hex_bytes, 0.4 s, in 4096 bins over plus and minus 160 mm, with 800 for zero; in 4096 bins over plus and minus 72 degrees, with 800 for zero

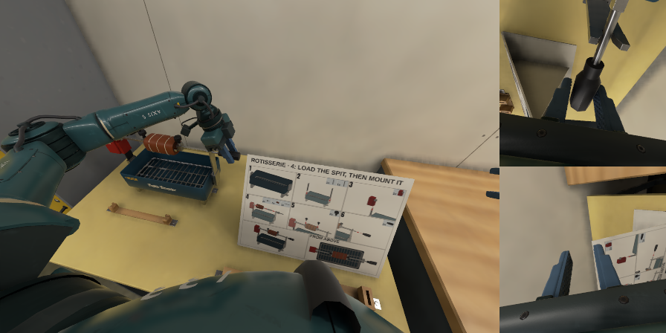R 428 233 199, 9 65 76, -7 76 -64, 30. L -57 378 442, 35 94 2, 22 -11 97, 30. Base. Head 18 44. Camera 594, 0 70 72, 100 0 0

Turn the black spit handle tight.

800800800800800800BB08BE81DA387FD7F77F8BD7800800800800800
